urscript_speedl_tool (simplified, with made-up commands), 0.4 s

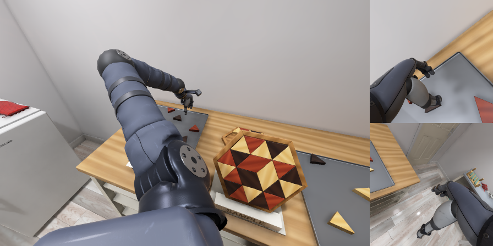R 577 184 -202, 0 100 0, 98 0 18, 96, tips 15 -12 123, 21 106 124, 4 106 125, -13 107 122, -28 104 102. L 19 447 726, 2 100 4, -36 4 -93, 55, tips 15 -12 124, 23 -81 126, 7 -81 125, -10 -41 66, -21 -39 59. Base. Head 80 37. Camera 526, 0 60 80, 100 0 0

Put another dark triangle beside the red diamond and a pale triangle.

right: speedl(in_tool([0.000, 0.000, 0.000, 0.00, 0.00, 0.00]), a=5)
right: rq_move(0)
right: set_thumb([0.000, 0.000, 0.000])
right: set_index([0.000, 0.000, 0.000])
right: set_middle([0.000, 0.000, 0.000])
right: set_ring([0.000, 0.000, 0.000])
right: set_little([0.000, 0.000, 0.000])
left: speedl(in_tool([-0.120, 0.039, 0.093, -0.07, 0.00, -0.01]), a=5)
left: rq_move(110)
left: set_thumb([0.000, 0.000, 0.000])
left: set_index([0.000, 0.000, 0.000])
left: set_middle([0.000, 0.000, 0.000])
left: set_ring([0.000, 0.000, 0.000])
left: set_little([0.000, 0.000, 0.000])
set_base([0.000, 0.000, 0.000])
set_head([0.00, 0.00])
